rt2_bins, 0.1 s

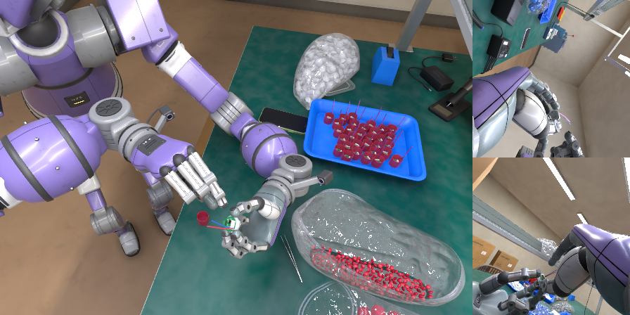R 574 126 1060, 80 27 -53, 53 8 85, 15, tips 15 26 124, 15 68 125, 7 44 74, -10 41 66. L 611 139 1031, -4 -67 74, -65 58 49, 16, tips 15 -29 124, 24 -59 125, 5 -61 125, -10 -43 56. Camera 777 36 1453, -51 32 -80, 52 85 1

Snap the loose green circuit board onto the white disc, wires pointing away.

0 127 128 127 138 121 124 214 128 128 128 128 128 128 128 128 128 128 128 128 128 128 128 128 128 128 250 128 128 128 128 128 128 128 128 128 128 128 128
